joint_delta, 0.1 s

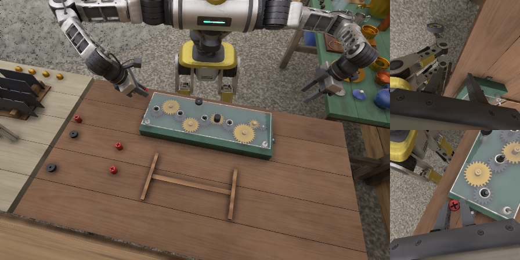R joints 103 85 -106 126 -61 81 -81, 276 -253 940, -24 45 -86, 88 47 -1, 21. L joints 129 110 -118 123 -74 99 -74, 260 373 948, -3 -37 -93, 100 -9 0, 48. Torso joints 378. Base. Camera 809 -50 1559, -51 0 -86, -4 100 2

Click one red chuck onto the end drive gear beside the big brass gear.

R555428463480507405658479 L499500500500500500500500 B500500500
